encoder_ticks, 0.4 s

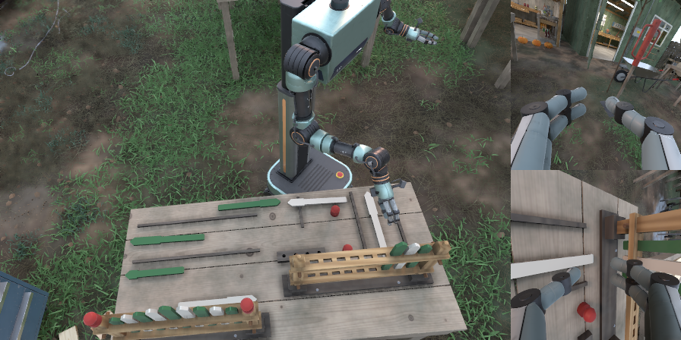R joints 2 3 106 -18 -71 39, 558 -323 138, 59 -32 -74, 56 -50 66, 38, tips 0 -28 145, 12 26 146, -12 26 146. L joints -58 60 59 -120 -59 -52, 226 742 137, 94 28 -19, 32 -91 24, 24, tips 0 21 146, 12 -20 147, -12 -20 146. Torso joints 752. Base. Camera 623 -1018 1323, -42 38 -82, 75 66 -8
2068,2076,3259,1847,1239,2494,38,0,-28,145,12,26,146,-12,26,146,1388,2727,2725,685,1373,1460,24,0,21,146,12,-20,147,-12,-20,146,752,0,0,2048

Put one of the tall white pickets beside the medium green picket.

2080,2054,3253,1948,1096,2118,37,0,-28,145,12,26,146,-12,27,146,1388,2727,2725,685,1373,1459,25,0,21,146,12,-20,147,-12,-20,146,752,0,0,2048
